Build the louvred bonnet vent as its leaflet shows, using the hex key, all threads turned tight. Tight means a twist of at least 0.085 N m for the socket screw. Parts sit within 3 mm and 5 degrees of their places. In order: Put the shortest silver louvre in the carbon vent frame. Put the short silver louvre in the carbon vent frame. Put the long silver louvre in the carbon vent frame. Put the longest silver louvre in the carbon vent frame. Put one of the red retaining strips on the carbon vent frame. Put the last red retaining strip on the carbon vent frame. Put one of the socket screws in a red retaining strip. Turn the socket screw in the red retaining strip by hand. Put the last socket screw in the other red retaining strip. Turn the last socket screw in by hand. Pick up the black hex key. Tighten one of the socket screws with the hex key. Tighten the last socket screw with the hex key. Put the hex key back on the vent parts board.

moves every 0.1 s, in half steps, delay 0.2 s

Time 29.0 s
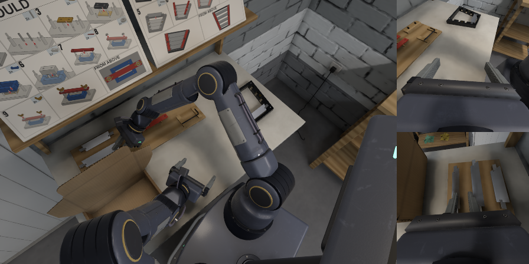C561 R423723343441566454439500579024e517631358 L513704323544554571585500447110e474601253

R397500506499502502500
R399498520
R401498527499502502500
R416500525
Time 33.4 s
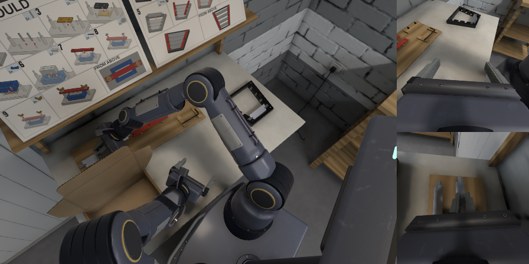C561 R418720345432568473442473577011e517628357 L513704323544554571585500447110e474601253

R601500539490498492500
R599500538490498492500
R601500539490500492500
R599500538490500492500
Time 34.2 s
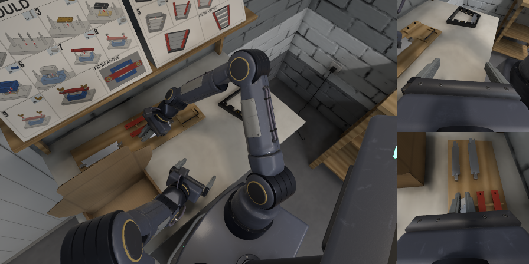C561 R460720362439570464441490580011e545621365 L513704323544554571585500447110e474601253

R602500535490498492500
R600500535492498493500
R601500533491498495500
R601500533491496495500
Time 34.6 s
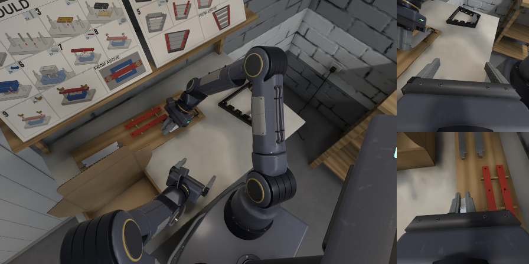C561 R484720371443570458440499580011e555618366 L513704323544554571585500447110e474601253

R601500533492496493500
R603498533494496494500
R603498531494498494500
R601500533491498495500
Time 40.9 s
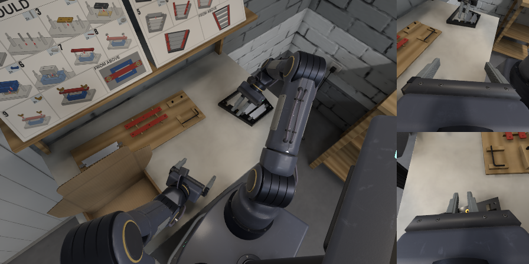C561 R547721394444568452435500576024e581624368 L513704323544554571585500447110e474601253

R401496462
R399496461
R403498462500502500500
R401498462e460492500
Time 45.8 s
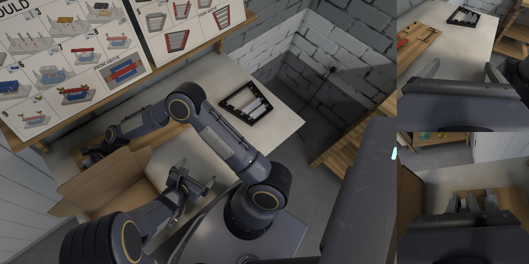C561 R409729321443570457440500580024e501635345 L513704323544554571585500447110e474601253

hold
R501498498500500500500
hold
hold
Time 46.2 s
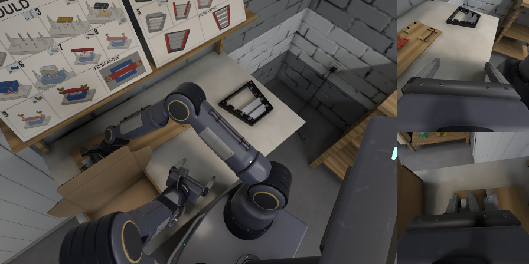C561 R409729321444571458440500580011e501635345 L513704323544554571585500447110e474601253

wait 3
R503494499
R502488501
R507476504
R517470514
R536472533498498499500
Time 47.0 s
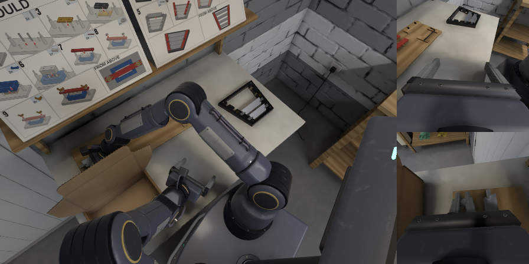C561 R410727322444571458440500580011e502633345 L513704323544554571585500447110e474601253

R555482550497498497500
R570490563497498497500
R578494565497498497500
R583496563497498497500
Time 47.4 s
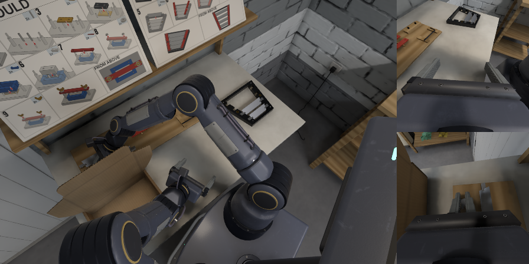C561 R418723330445571456439502580011e511629351 L513704323544554571585500447110e474601253

R588498558497498497500
R591498555497498497500
R590498552497498497500
R594498554497498497500
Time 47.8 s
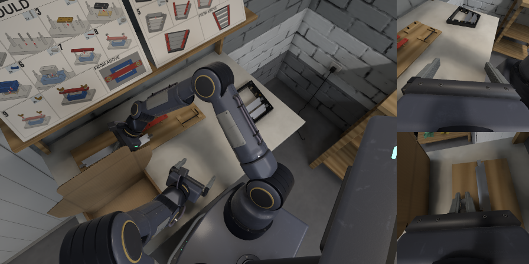C561 R435722343446571454439505579011e524626360 L513704323544554571585500447110e474601253

R594498554495500496500
R590498552e550488514
R592498553497498497500
R593498551497498497500
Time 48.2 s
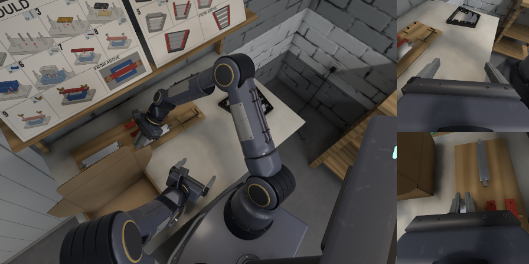C561 R457722357448570452439508579011e537623364 L513704323544554571585500447110e474601253

R595498550497498497500
R596496548497498497500
R596498546495498496500
R595498544
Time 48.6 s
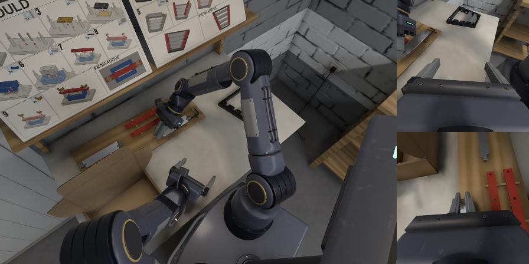C561 R474722366449570450438511578011e548621367 L513704323544554571585500447110e474601253

R599498545497498497500
R595496544497498497500
R593498543495498496500
R595498544e527510509
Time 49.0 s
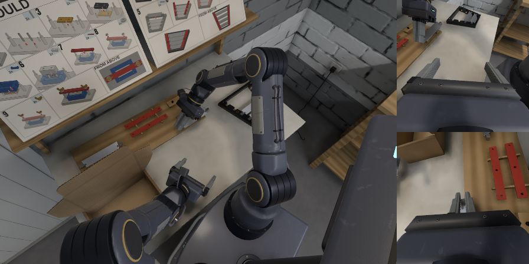C561 R495722377451570447437514577011e557621368 L513704323544554571585500447110e474601253

R599498545496498499500
R597496544497498497500
R597498544495500496500
R597498544497500497500
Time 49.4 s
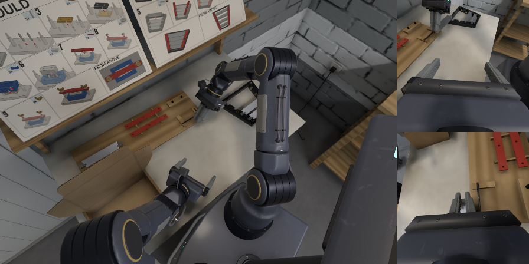C561 R518721388453569444437518575011e564624370 L513704323544554571585500447110e474601253

R599498545497498497500
R593496543497498497500
R591498542497498497500
R576506533
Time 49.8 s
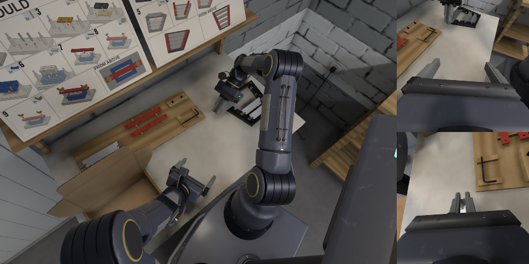C561 R538721398455568442437522574011e570629373 L513704323544554571585500447110e474601253

R558512523498500499500
R534514513498500499500
R513512504
R503506499
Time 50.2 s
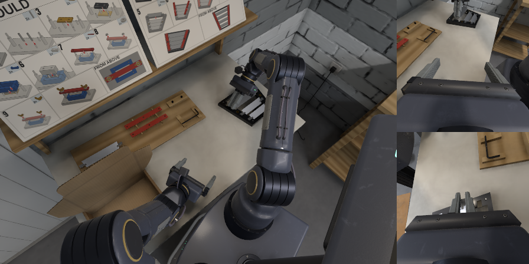C561 R551723404456567441436523574011e575637376 L513704323544554571585500447110e474601253

hold
hold
hold
hold
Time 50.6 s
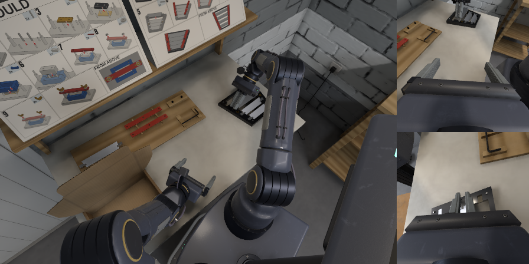C561 R551724404456567441436523573011e575637376 L513704323544554571585500447110e474601253

hold
R499498497
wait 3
R501500498
R501502498
R501502498
R501502498
R502500501
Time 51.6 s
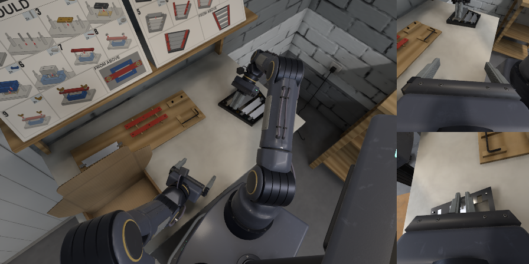C561 R551725404456567440436523573011e575638377 L513704323544554571585500447110e474601253

R503500503
R502500501
R501502498501500498500
R501502498503500497500
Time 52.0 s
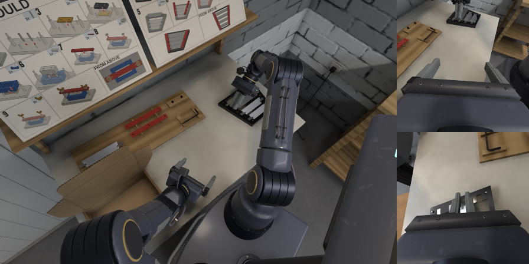C561 R551726405456567440436523573011e575639377 L513704323544554571585500447110e474601253

R501502498504500499500
R501500498511500506500
R501500498518500514500
R501500496525500521500
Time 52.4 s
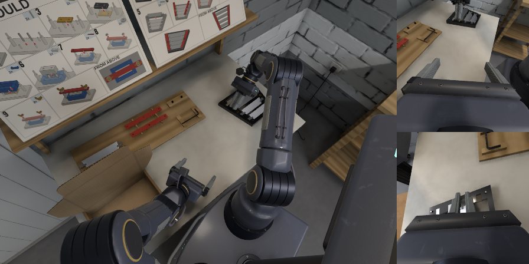C561 R551727405456569443436520574011e575638376 L513704323544554571585500447110e474601253

R504500495524500523500
R504500495514500515500
R501500496504500508500
R501502498499500504500
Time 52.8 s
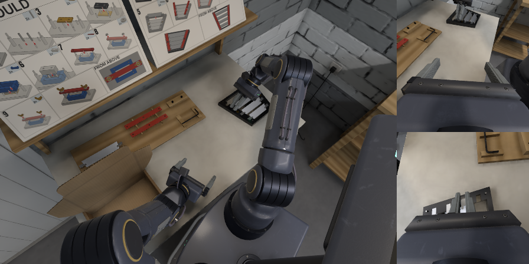C561 R551727405446570453435501576011e580634373 L513704323544554571585500447110e474601253

R501502498499500504500
hold
hold
R499498497500500500510
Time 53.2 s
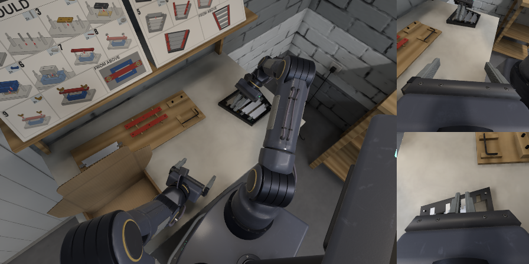C561 R551728405444568453435499576011e581635374 L513704323544554571585500447110e474601253

R499498497500500500504
hold
hold
hold
hold
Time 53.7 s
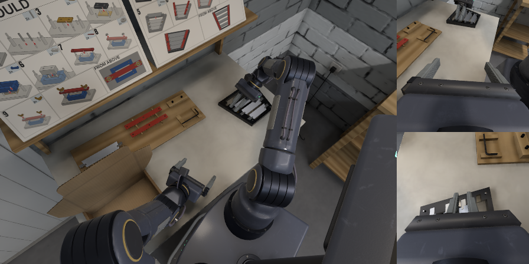C561 R551728405444568453435499576015e581635374 L513704323544554571585500447110e474601253

hold
R501494496
R501486496
R496474494e491484495
R484468491500502500509
R461470479
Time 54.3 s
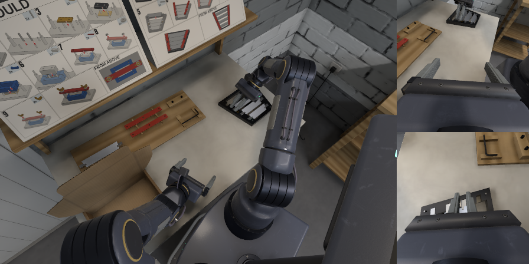C561 R551726404444568453435499576015e581633373 L513704323544554571585500447110e474601253

R437478469
R416488460
R407496455499500502500
R404498452
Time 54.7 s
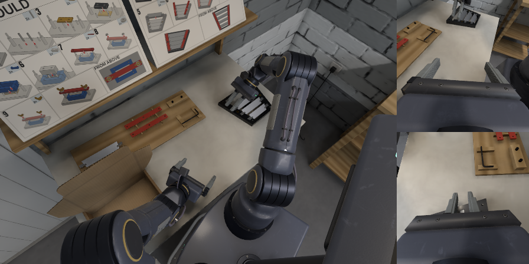C561 R541721400444568453436499576024e576626370 L513704323544554571585500447110e474601253

R404498452500502500500
R404498454500502500500
R404500454
R404500454499502502500
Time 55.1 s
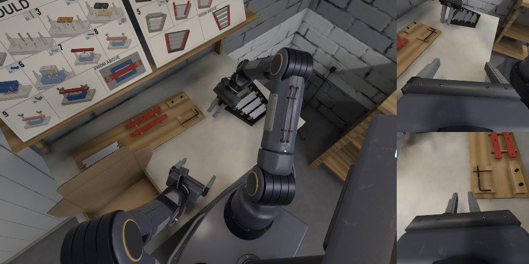C561 R518721389443568453436499577024e570622368 L513704323544554571585500447110e474601253

R400498451
R406498453e454498498
R404498454
R402500453500502500500
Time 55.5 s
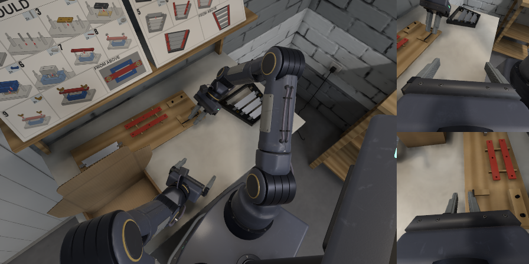C561 R500721381442567453437499577024e562621368 L513704323544554571585500447110e474601253

R402498451
R402500451499502502500
R402498453
R404500454
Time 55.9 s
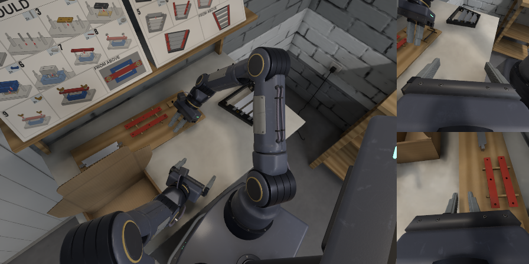C561 R480722371442567453437500578024e552622368 L513704323544554571585500447110e474601253

R404498454500502500500
R404498454
R404498454499502502500
R404500452e431518486
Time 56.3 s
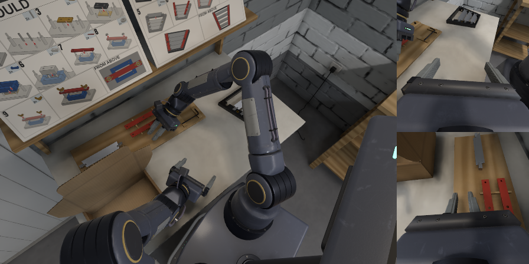C561 R456722360441566454438500579024e540625367 L513704323544554571585500447110e474601253

R402500451
R400498453500502500500
R402500453
R404498454499502502500
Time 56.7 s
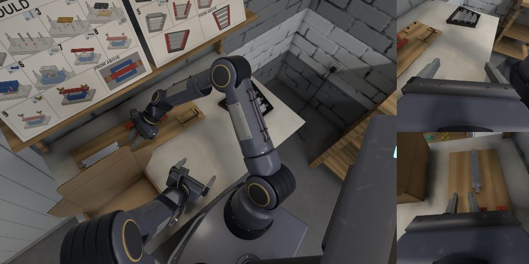C561 R438722352441566453438500579024e525629363 L513704323544554571585500447110e474601253

R405498455
R404498454499502502500
R402500451
R407500455501502503500
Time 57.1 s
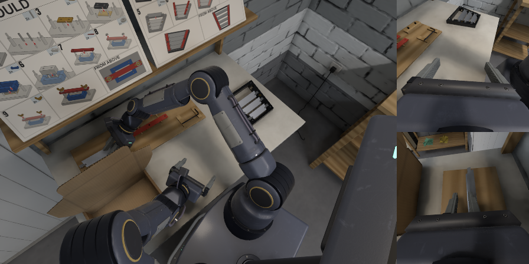C561 R418722342440565453439501579024e511636356 L513704323544554571585500447110e474601253

R413500457e435538447
R437498469
R459498478500502500500
R482498492
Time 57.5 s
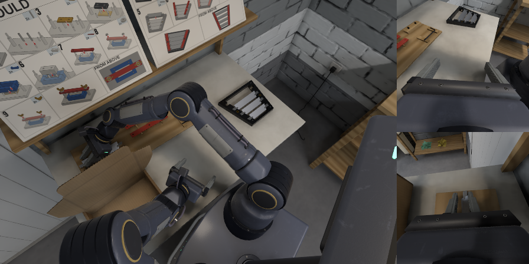C561 R398723333439565454440500580024e498643346 L513704323544554571585500447110e474601253

hold
hold
hold
hold
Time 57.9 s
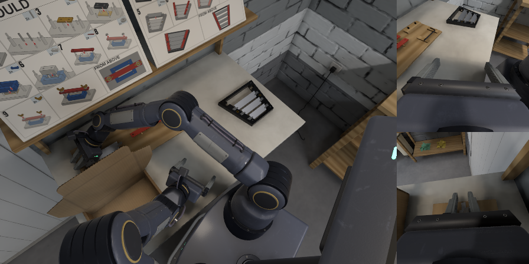C561 R395723331439565454440500580024e496644344 L513704323544554571585500447110e474601253

hold
R504498501
hold
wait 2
R503506497503500497500
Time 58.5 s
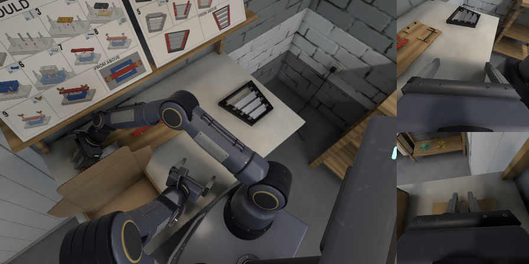C561 R395723331439565454440500580024e497644345 L513704323544554571585500447110e474601253

R503514497506500494500
R503522497507498492500
R503526497507498492500
R503522499
R501512498
